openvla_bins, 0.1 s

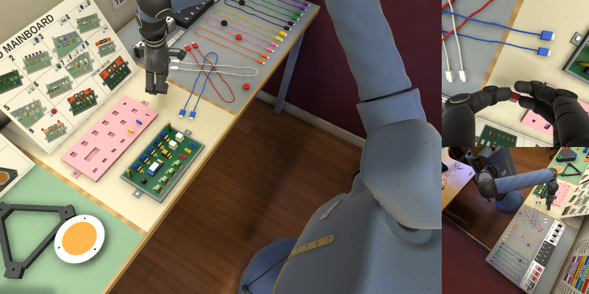R -192 -200 1075, -5 52 85, -15 84 -52, 7, tips 0 -17 159, 15 7 159, -15 17 161. Base. Camera 1618, 3 -52 -85

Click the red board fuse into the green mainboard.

127 129 125 127 142 150 0 128 128 128 128 128 128 128 128 128 128 128 128
